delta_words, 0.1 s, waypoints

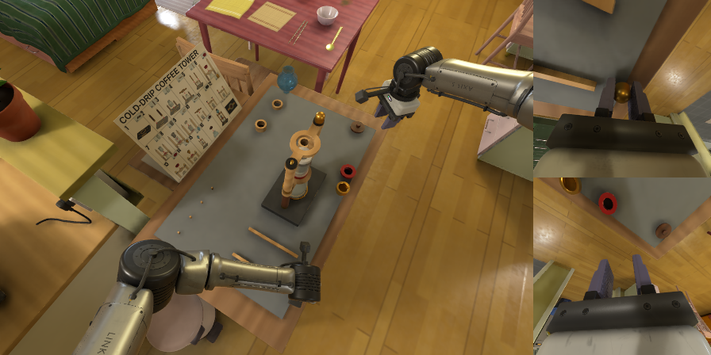R 334 582 478, 0 100 0, -26 0 96, 33. L 85 808 52, 0 100 0, 93 0 -36, 23. Base. Head -15 63. Camera 838, 0 89 45, 100 0 0

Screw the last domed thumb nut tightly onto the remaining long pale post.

R left 1 tipaway 0 L left 2 up 29 away 3 close 8 B500500500 E501500
